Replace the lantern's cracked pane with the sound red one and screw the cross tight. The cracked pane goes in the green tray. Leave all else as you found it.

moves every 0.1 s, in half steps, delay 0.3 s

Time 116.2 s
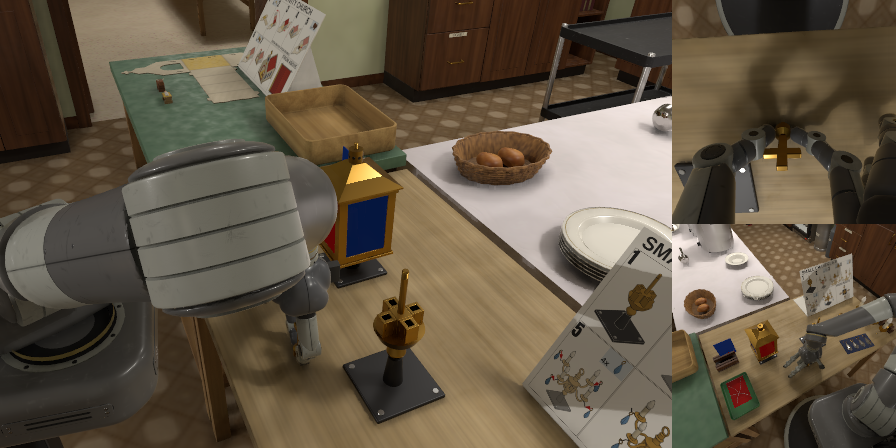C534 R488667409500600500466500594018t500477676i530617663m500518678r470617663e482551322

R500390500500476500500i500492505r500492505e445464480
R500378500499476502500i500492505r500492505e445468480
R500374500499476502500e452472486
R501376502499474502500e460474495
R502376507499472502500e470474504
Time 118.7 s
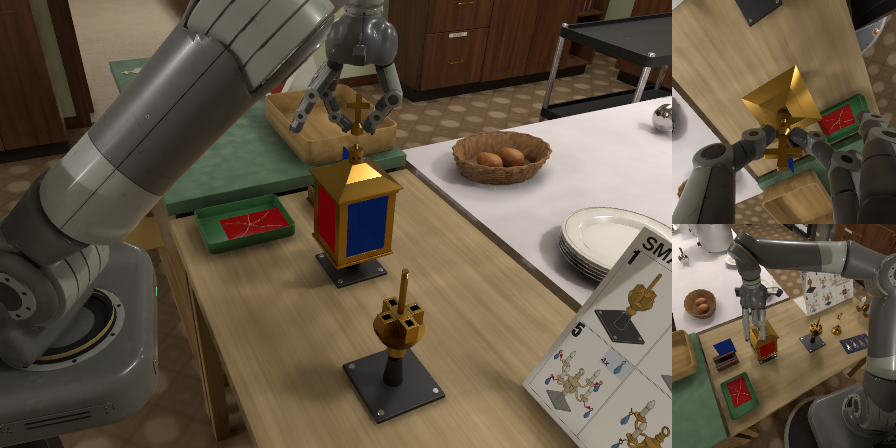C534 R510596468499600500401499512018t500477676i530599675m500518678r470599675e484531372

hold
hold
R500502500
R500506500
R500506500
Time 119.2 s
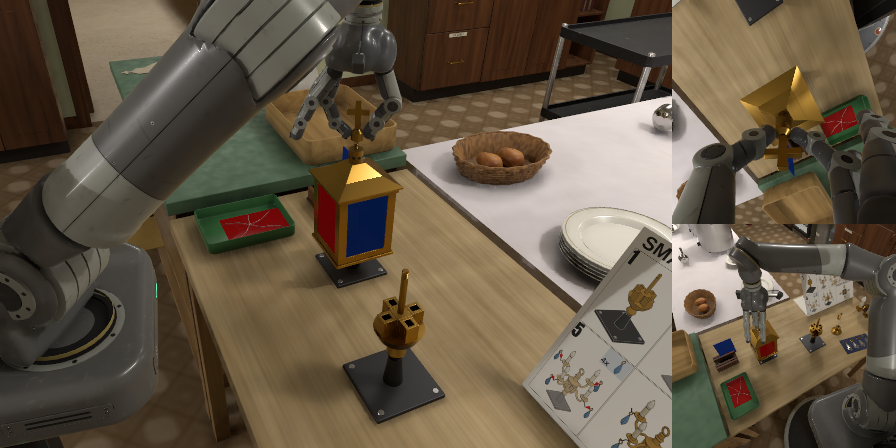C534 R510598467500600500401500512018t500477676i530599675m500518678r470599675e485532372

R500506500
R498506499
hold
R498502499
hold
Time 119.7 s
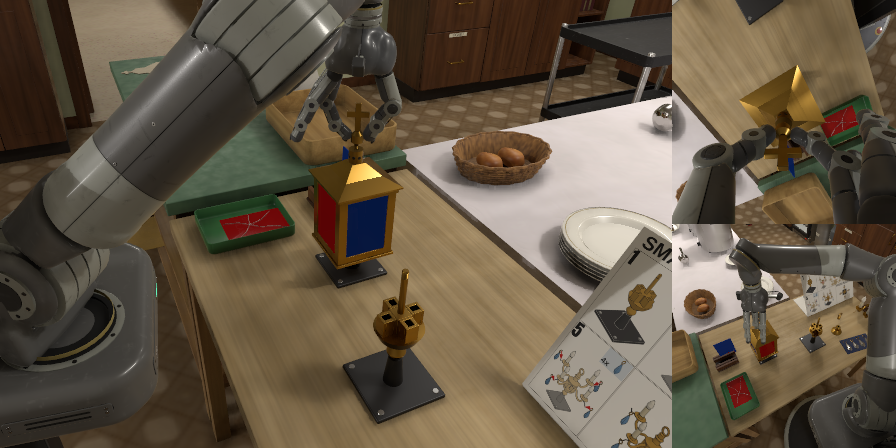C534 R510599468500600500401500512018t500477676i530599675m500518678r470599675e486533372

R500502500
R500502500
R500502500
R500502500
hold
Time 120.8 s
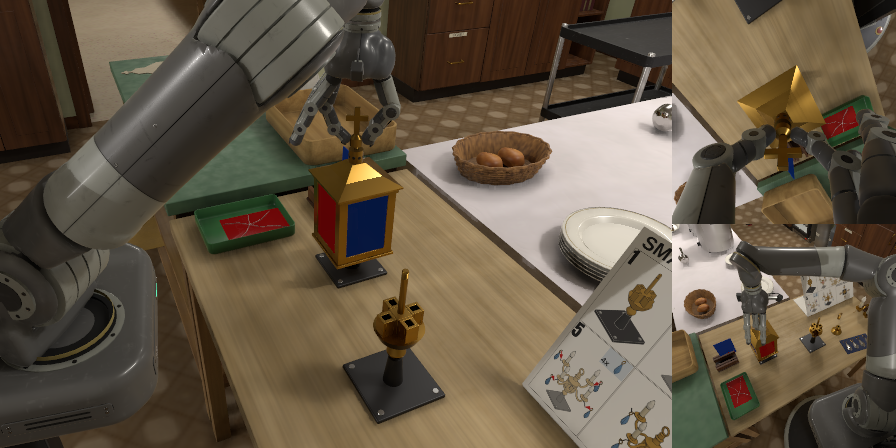C534 R510601468500600500401500512018t500477676i530599675m500518678r470599675e486533372

R500502500500586500500e463464512
R500502500500594500500e449454517
R500500500500596500500
R502500501500596500500
R502502501500596500500
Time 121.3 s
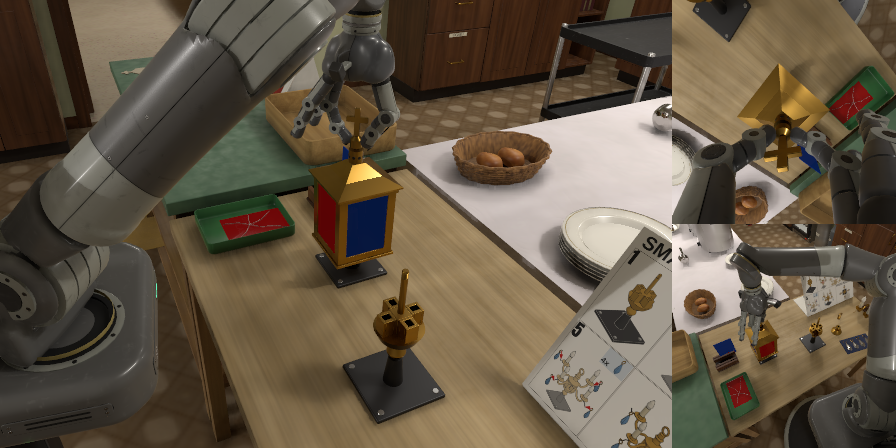C534 R510602468500600500415500552017t500478675i530599675m500518678r470599675e483529373

R501500498500598500500e484486504
R501500498500598500500
R501502498500598500500e464474517
R501502498500600500500
R501500498500602500500
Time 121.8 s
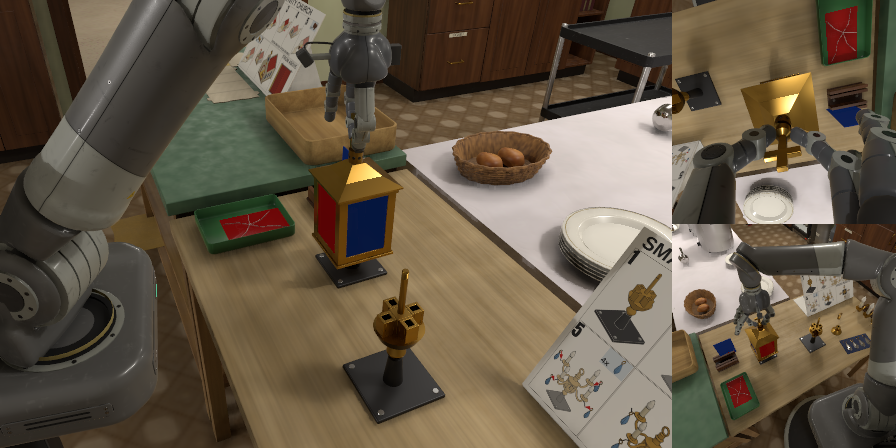C534 R510602468500600500482500598016t500478675i530599675m500517677r470599675e475523376

R501500498500602500500
R501502498500602500500
R499502498500602500500e478488510
R499500498500602500500
R499502498500600500500
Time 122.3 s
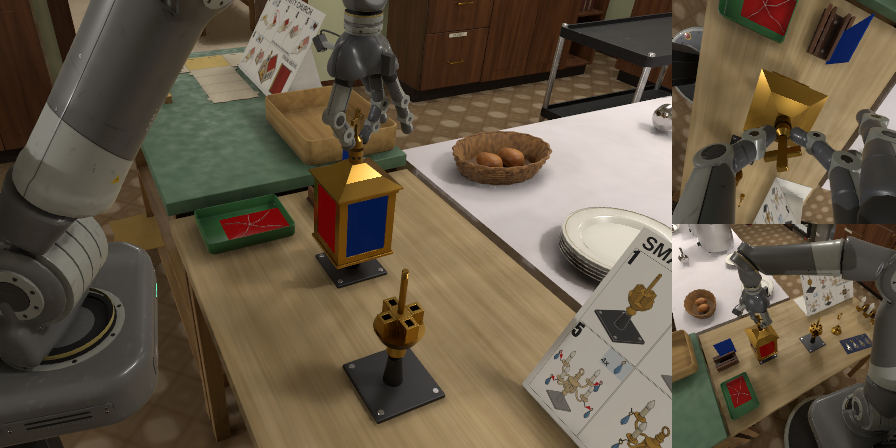C534 R510602468500600500578500563016t500478675i530599675m500517677r470599675e466517381

R499502498500600500500e482492511
R499500498500602500500
R499500498500602500500
R498502499500602500500
R498502499500602500500e489496509
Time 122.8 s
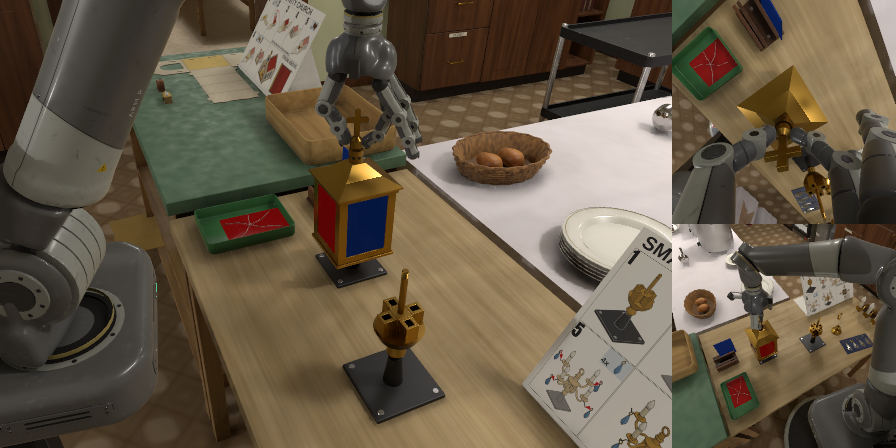C534 R510602467500600500596500471016t500478675i530599675m500517677r470599675e460514384

R498500499500600500500
R498502499500600500500
R498502499500600500500
R498500499500598500500
R498500501500594500500
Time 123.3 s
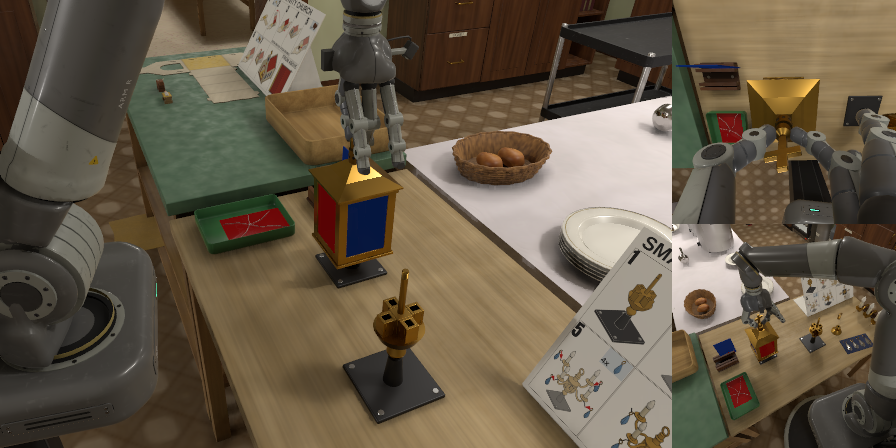C534 R510602467500600500529500404016t500478675i530599675m500517677r470599675e455512387

R498502501500586500500e496500505
R500502500500564500500
R500500500500530500500
R500500500500508500500
hold
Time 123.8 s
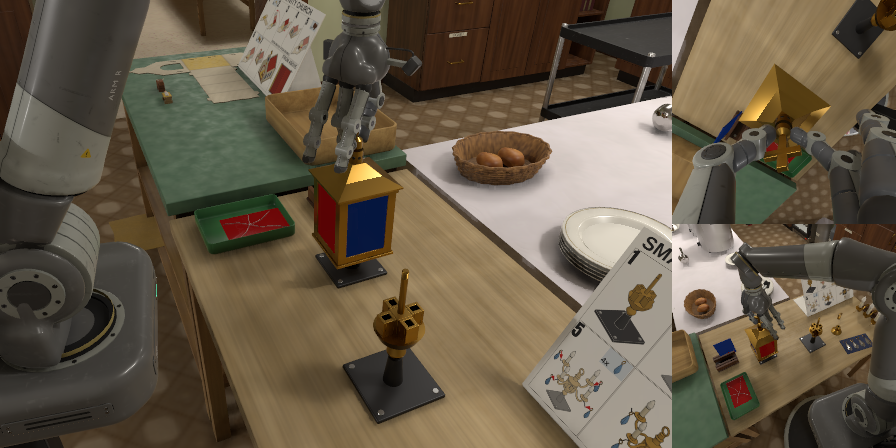C534 R510602467500600500441500419016t500478675i530599675m500517677r470599675e452511390

hold
R500502500t500509497m500488496
Rt500501500m500499500
Rt500499500m500501500
Rt500497500m500502500
Rt500496500m500503500
Rt500496500m500503500
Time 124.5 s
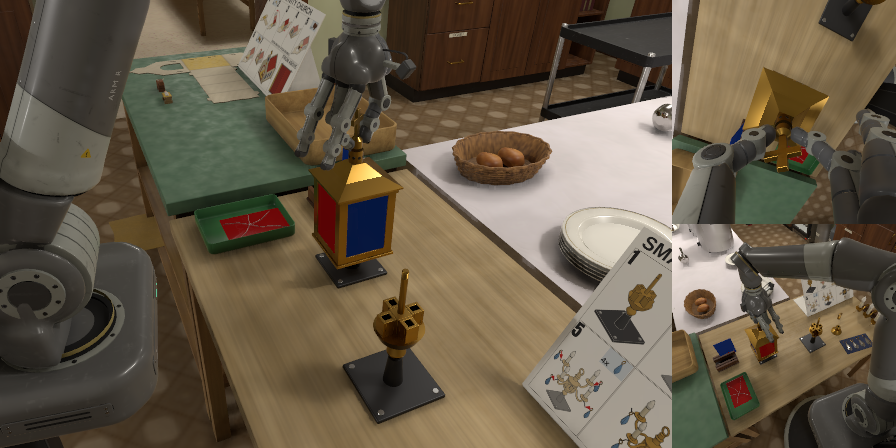C534 R510602467500600500431500428019t500477676i530599675m500519678r470599675e452511390

Ri500503498m500504500r500503498
Rt500499500i500514491m500504500r500514492
Ri500516490r500519487
Ri500516489r500517488
R500500500500484500500i500513490r500510492
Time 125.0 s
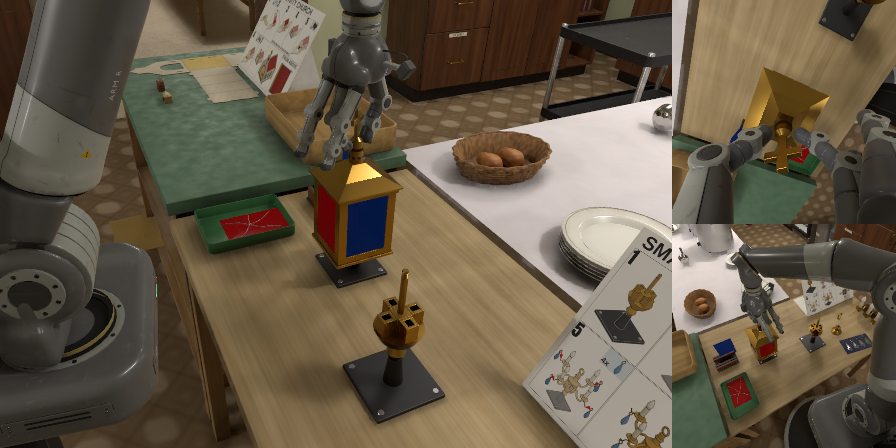C534 R510602467500600500431500428028t500472676i530601674m500523678r470601674e452511390

R500500500500452500500i500509492r500509493
R501500498500426500500i500506495
R501500498500412500500r500504496
R500500500500406500500
R502498501500402500500r500504496e518504489
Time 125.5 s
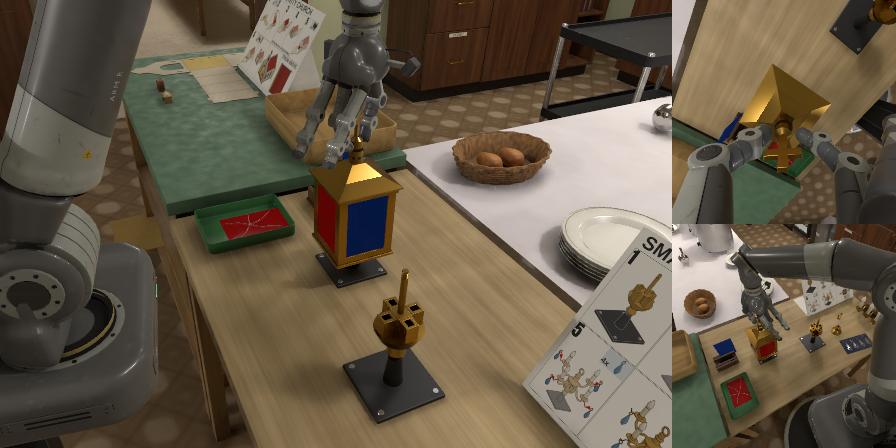C534 R510602467500600500451500413030t500472676i530622659m500525678r470621660e452512390

R502498501500398500500
R501500498500398500500
R500500500500400500500
R500500500500400500500e520510487
R500500500500398500500
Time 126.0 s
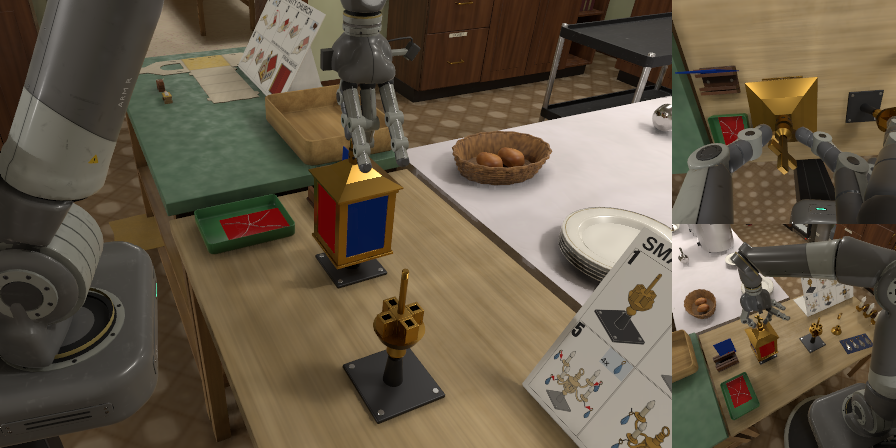C534 R510602467500600500541500409030t500472676i530624657m500525678r470621661e456512387

R500500500499398502500
R499500502499400502500
R502500501500400500500e523510486
R500500500500400500500
R500500500500398500500
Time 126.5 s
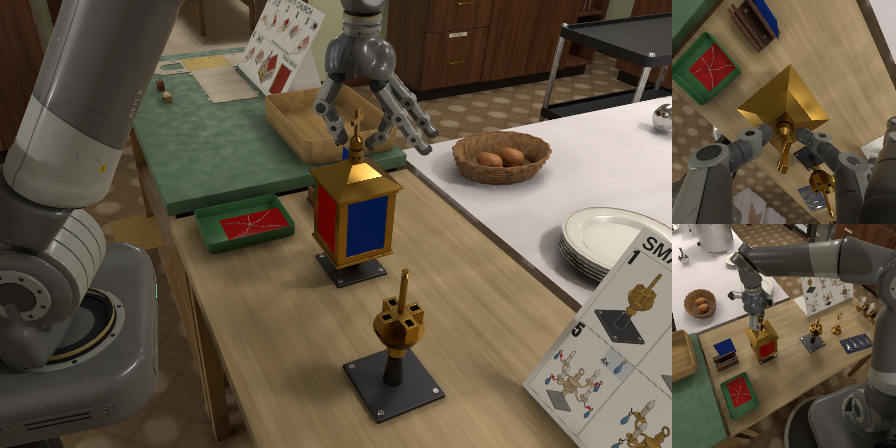C534 R510602468500600500599500484030t500472676i530624657m500525678r470621660e460514384

R499500502500398500500e525512486
R500500500500400500500
R499500498500400500500
R498500499500398500500e524516488
R500500500500398500500
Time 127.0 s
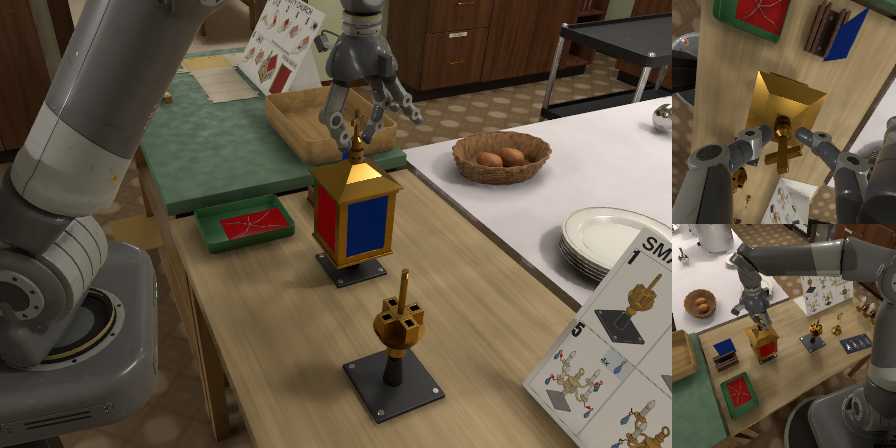C534 R510602468500600500568500573030t500472676i530624657m500525678r470621660e466517380

R500500500500400500500
R498500499498400499500e525516493
R498500499498402499500
R502502501500404500500
R498500499500404500500
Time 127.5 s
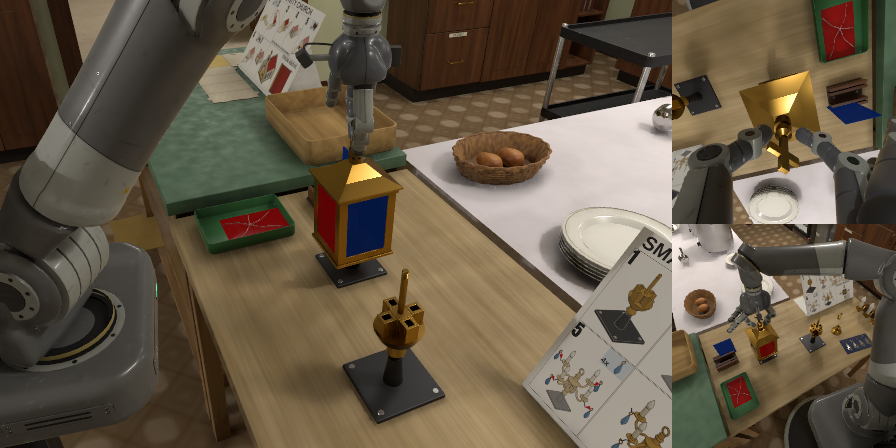C534 R510602468500600501477499597030t500472676i530624657m500525678r470621660e472521376

R498500499500404500500e521518492
R500500500500410500500
R502500499498422499500
R498500499498452499500
R498500501500484500500
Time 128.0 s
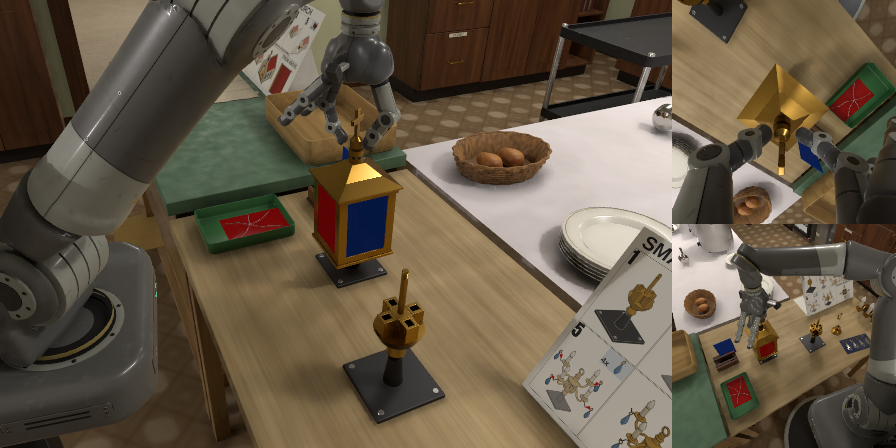C534 R509602468500600501408500540030t500472676i530624657m500525678r470621660e478525374

hold
hold
Rt500503500m500497500r500504496
Rt500505500m500495500
Rt500505500m500495500
Rt500505500m500495500
